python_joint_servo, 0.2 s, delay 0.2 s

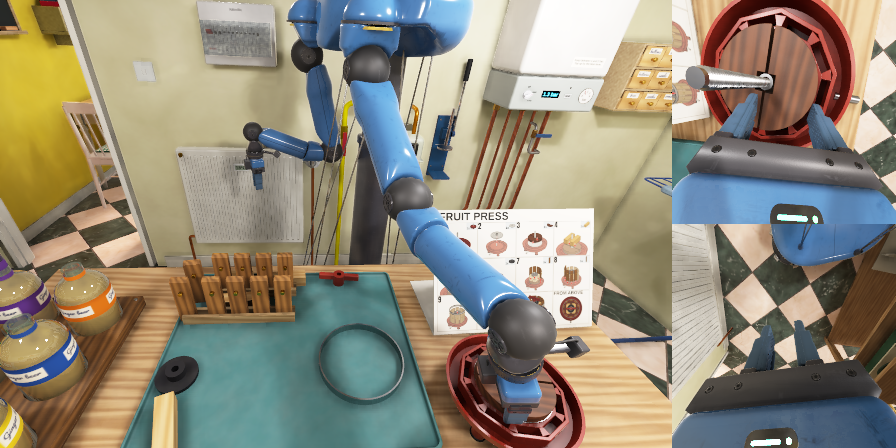R joints 14 -22 133 0 -111 -14, 284 -267 39, 0 0 -100, 0 100 0, 30. L joints 82 49 45 -20 -98 -115, 88 818 92, -35 -3 -93, 47 86 -21, 71. Torso joints 669. Base. Camera 508 967 617, -37 -76 -53, -91 41 5
right.servo_j([0.247, -0.377, 2.318, -0.001, -1.942, -0.246])
right.gripper.move(0.030)
left.servo_j([1.430, 0.848, 0.778, -0.356, -1.704, -2.000])
left.gripper.move(0.071)
torso.move(0.669)
base.move(0.000, 0.000, 0.000)

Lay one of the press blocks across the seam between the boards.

right.servo_j([0.247, -0.375, 2.317, 0.000, -1.942, -0.246])
left.servo_j([1.393, 0.895, 0.722, -0.334, -1.735, -1.897])
left.gripper.move(0.045)
